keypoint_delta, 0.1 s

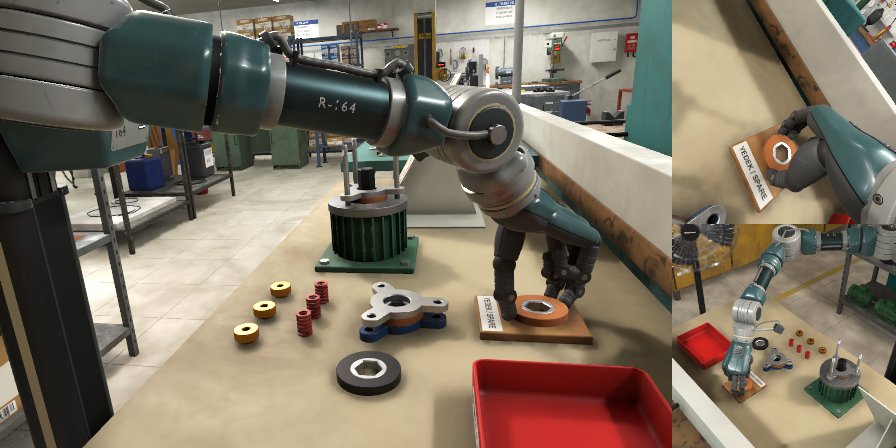R 200 240 482, -1 100 0, 92 1 38, 52, tips 15 12 124, 24 78 125, 6 80 125, -9 40 60, -21 39 55. Base. Camera 264, -2 28 96, 100 7 0

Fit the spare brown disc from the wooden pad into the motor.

R500499500513501505486501494t501524496i499487498m500486497r500500498l500500498 B500500500
